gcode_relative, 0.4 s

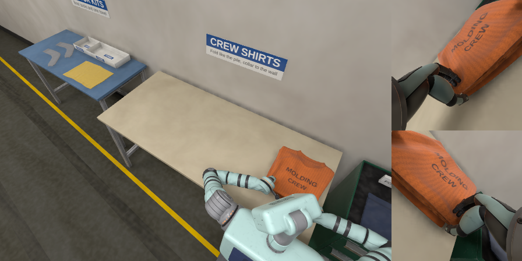R 426 -106 83, 6 0 -100, 100 -2 6, 31, tips 12 18 104, 17 61 105, 3 61 106. L 430 115 83, 6 0 -100, -100 1 -6, 31, tips 13 -18 104, 18 -61 105, 3 -61 105. Base. Camera -277 90 1317, 50 39 -77, 58 -81 -3

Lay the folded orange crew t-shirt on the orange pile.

T1 G91 G1 X-17.0 Y0.1 Z0.2 A0.1 B2.6 C0.0 S30.8
T1 M100 (middle) -0.2 -1.2 -0.3
T2 G91 G1 X-17.0 Y0.0 Z-0.2 A0.0 B2.5 C0.0 S30.6
